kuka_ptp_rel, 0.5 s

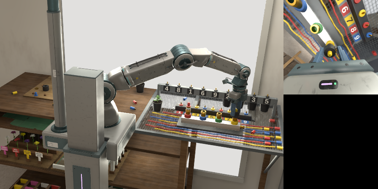R joints 67 64 17 51 -17 68 -114, 404 -599 110, -1 0 -100, 88 -48 -1, 45. Torso joints 596. Base. Camera -1418 -563 962, 89 23 -40, 26 -96 3

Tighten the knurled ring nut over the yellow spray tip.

PTP_REL {A1 3.20, A2 1.13, A3 8.06, A4 0.15, A5 -7.75, A6 1.37, A7 -36.78}
